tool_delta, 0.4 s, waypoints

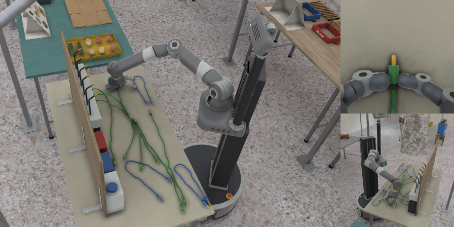R -222 1648 1742, -2 93 37, 94 -11 32, 9, tips 0 -23 156, 30 125 157, 0 10 160, -30 122 159. Base. Camera 2454, 7 73 68, 100 -9 0

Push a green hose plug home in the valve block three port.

R498500503499500500491t500521490i500489509m500471478r500490508 B500500500
